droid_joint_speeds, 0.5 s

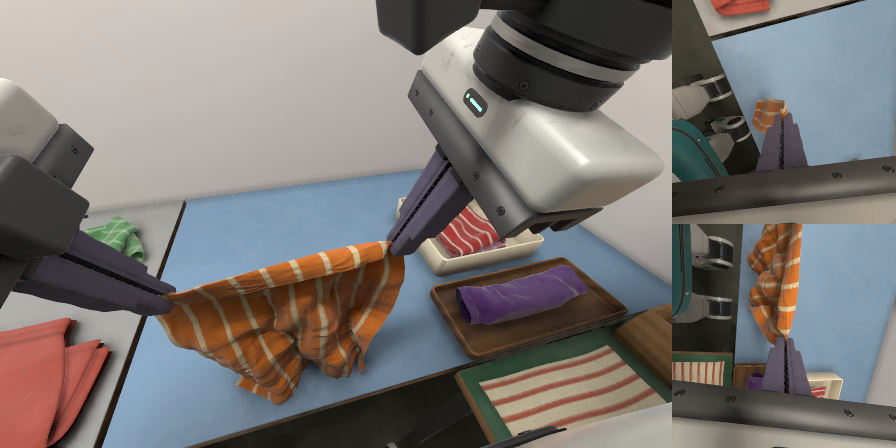R joints 123 46 -73 130 119 -98 2, 306 -137 251, 27 10 -96, 96 -4 27, 2. L joints 152 41 -107 130 -53 75 162, 312 110 235, 28 -10 -96, 95 -15 29, 2. Torso joints 221. Base. Head -15 42. Camera 151 -22 437, 72 -19 -67, -26 -97 0

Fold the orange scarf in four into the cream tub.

[-0.31, -0.02, -0.22, -0.26, -0.35, 0.08, -0.33, 1.00, -0.37, -0.11, -0.21, -0.29, -0.25, -0.11, -0.23, 0.97, 0.000, 0.000, 0.000, 0.000, 0.00, 0.00]
